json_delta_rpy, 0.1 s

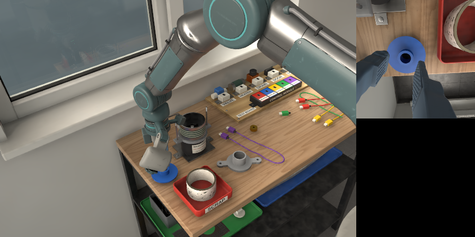R 655 131 74, -1 0 -100, -93 37 1, 43. Camera 25 460 783, 67 -42 -61, -58 -81 -8

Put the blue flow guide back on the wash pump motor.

{"arm": {"position": {"x": -0.3, "y": -0.4, "z": -2.1}}}
